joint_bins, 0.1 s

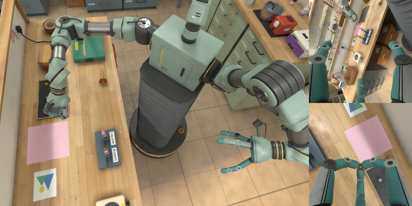R joints 82 60 -82 106 -133 85 -59, 567 -322 151, 42 8 -90, -11 -98 -14, 8, tips 0 -13 131, 11 6 132, -10 6 132. L joints 148 12 111 117 7 132 28, 330 351 382, 38 -79 -49, -89 -18 -41, 142, tips 0 82 147, 71 -41 147, -71 -41 147. Torso joints 437. Base. Camera 660 190 1037, -44 -19 -88, -57 81 11

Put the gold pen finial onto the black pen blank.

133 122 124 131 130 130 107 0 128 128 128 128 128 128 128 128 128 128 128 128 128 128 128 128 255 128 128 128 128 128 128 128 128 128 128 128 128 128
